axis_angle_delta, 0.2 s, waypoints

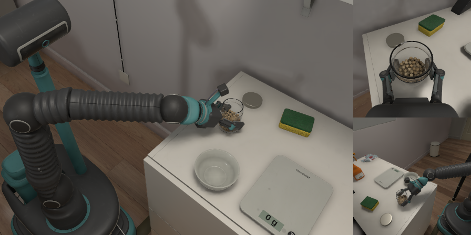R 446 469 39, 38 78 -50, 90 -44 1, 67. Camera 713 -132 765, -41 50 -76, 76 65 2

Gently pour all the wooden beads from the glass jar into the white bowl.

position: 0.5 -1.3 5.1; rotation: -0.39 0.49 -0.78 0.2; gripper: 5.7
